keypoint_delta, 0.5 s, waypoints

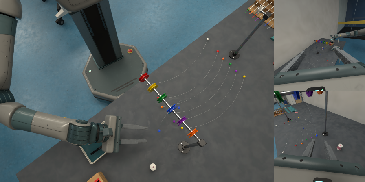R -17 761 85, 81 58 4, -9 19 -98, 40. L 216 395 623, -21 30 -93, -97 1 22, 128. Camera 908, -5 94 34, 100 6 0

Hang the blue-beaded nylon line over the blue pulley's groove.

R411448479488515501495505499 L499500500500500500500499500
